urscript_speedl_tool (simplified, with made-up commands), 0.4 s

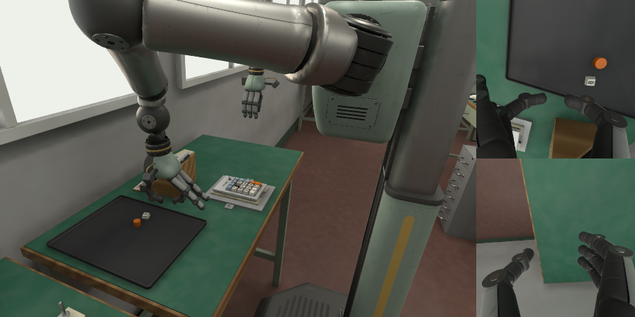R 75 306 1149, 1 100 0, -38 0 -92, 72, tips 0 -45 145, 23 44 147, 0 44 147, -23 44 147. L -174 429 647, 8 100 -2, -98 8 19, 25, tips 0 22 129, 23 -102 130, 0 -20 131, -23 -99 132. Base. Camera 479, 1 41 91, 100 -3 0

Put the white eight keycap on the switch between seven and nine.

right: speedl(in_tool([0.000, 0.000, 0.000, 0.00, 0.00, 0.00]), a=5)
right: rq_move(110)
right: set_thumb([0.000, 0.000, 0.000])
right: set_index([0.000, 0.000, 0.000])
right: set_middle([0.000, 0.000, 0.000])
right: set_ring([0.000, 0.000, 0.000])
left: speedl(in_tool([0.026, 0.130, 0.034, 0.02, -0.02, -0.16]), a=5)
left: rq_move(205)
left: set_thumb([0.000, 0.000, 0.000])
left: set_index([0.000, 0.000, 0.000])
left: set_middle([0.000, 0.000, 0.000])
left: set_ring([0.000, 0.000, 0.000])
set_base([0.000, 0.000, 0.000])
